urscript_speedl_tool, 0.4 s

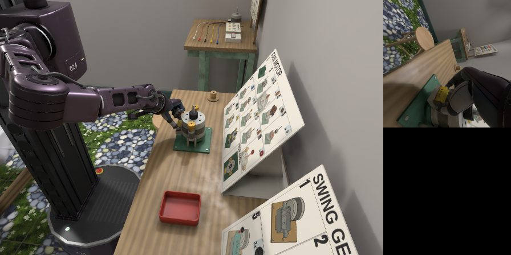R -42 510 652, 50 87 -6, 12 0 99, 22, tips 13 14 104, 12 62 106, 5 37 57, -8 34 51, -18 33 46. Base. Camera 578, 0 63 78, 100 0 0

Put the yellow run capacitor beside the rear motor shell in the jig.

speedl(in_tool([0.000, 0.000, 0.000, 0.00, 0.00, 0.00]), a=5)
rq_move(151)
set_thumb([0.000, -0.015, 0.000])
set_index([0.000, 0.021, 0.000])
set_middle([0.000, 0.000, 0.009])
set_ring([0.000, 0.000, 0.004])
set_little([-0.001, 0.000, 0.002])
set_base([0.000, 0.000, 0.000])
